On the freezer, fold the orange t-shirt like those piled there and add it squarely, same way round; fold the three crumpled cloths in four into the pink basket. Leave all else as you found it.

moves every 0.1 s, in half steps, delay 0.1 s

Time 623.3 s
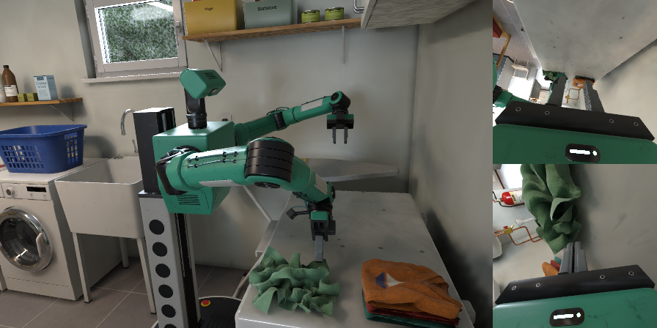C515 R541628457481565426516576563002e508547430 L592575593482570431597500475033e538562694

R510442521506500497500e497442523
R510438524508500497500
R510438524510500499500
R511440523510500499500e487450516
R511440523508500497500e487442521
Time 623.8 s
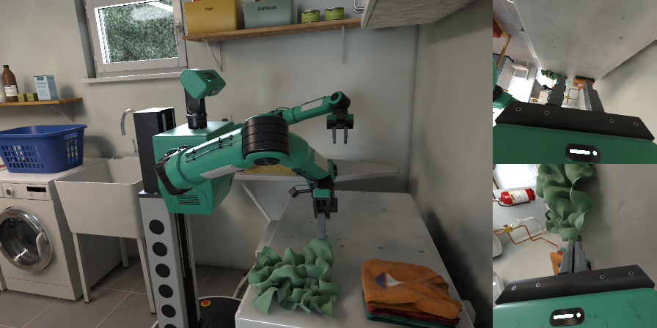C515 R544614463482569430517573567002e506535434 L592575593482570431597500475033e538562694

R510438524508500497500e487454516
R508442523508500497500e489470508
R504464513507500499500e493486504
R500486503
hold
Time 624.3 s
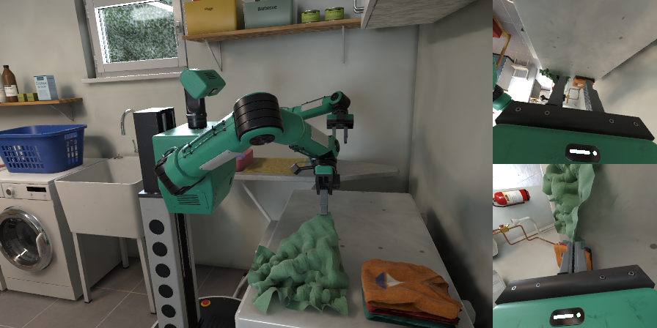C515 R546600469483574435518567572002e503525437 L592575593482570431597500475033e538562694

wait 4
R496500499
hold
hold
hold
R503478508506510492500
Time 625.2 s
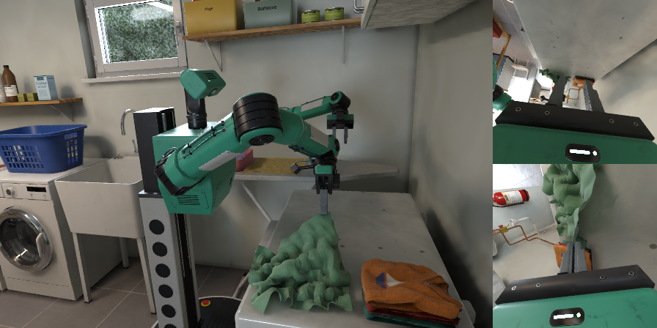C515 R546600469483574435518567572002e502525437 L592575593482570431597500475033e538562694

R507454518510520484500
R508442523513524482500e479458513
R508442523513524482500e477450517
R508442523514524480500e479462510
R508442523514524480500e482478501
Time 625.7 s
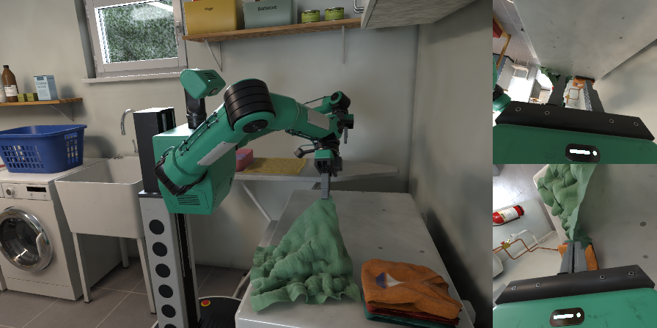C515 R549588474483582445540556573002e498517439 L592575593482570431597500475033e538562694

R510444521513524482500e484484501
R510444521513524482500e486484503
R508444523514524483500e484482504
R508442523516524482500
R510442521514524480500
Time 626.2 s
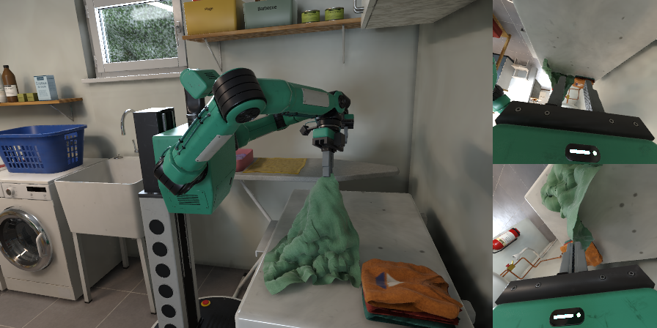C515 R552574480487590459563539567002e493512439 L592575593482570431597500475033e538562694

R511442523513526482500
R514442528511528486500
R516442535511530489500
R516442538511532489500e506476531
R516442538511534489500e506474534
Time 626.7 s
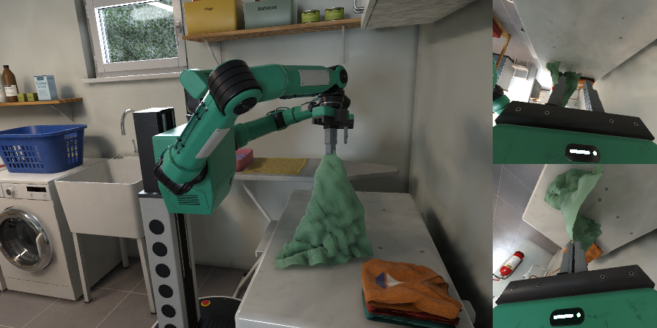C515 R556559488491596472582523552002e491507442 L592575593482570431597500475033e538562694

R516442538511534489500e506478534
R516442538511532489500e507480533
R517444537511532489500e507482533
R517442537511532489500e507480535
R517442537511534489500
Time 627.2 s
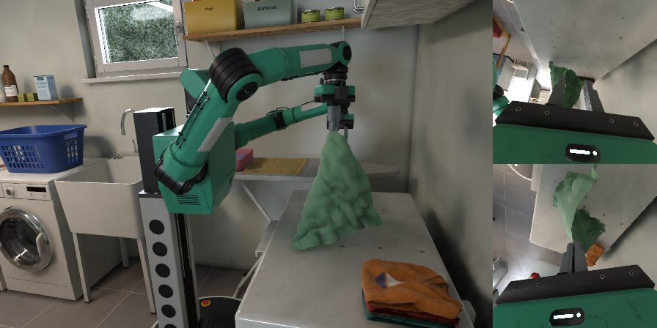C515 R561544498494598484596510527002e491501450 L592575593482570431597500475033e538562694

R517444537510534490500
R517456540510532493500
R517468542510532493500
R517474542508532494500
R516474541510532496500
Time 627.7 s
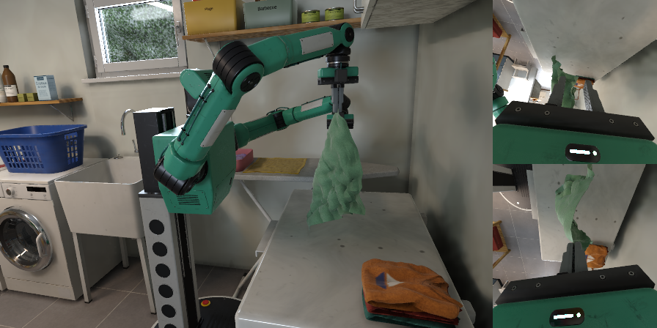C515 R566532509498600494600502498002e493497459 L592575593482570431597500475033e538562694

R516476541510532496500e513490541
R514478540510530496500
R508484525506518497500
hold
hold
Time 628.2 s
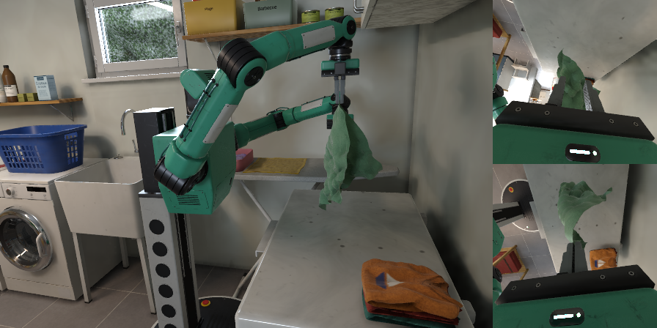C515 R570527519500600500597500475002e495494468 L592575593482570431597500475033e538562694

hold
hold
hold
R497498500499502499500
hold
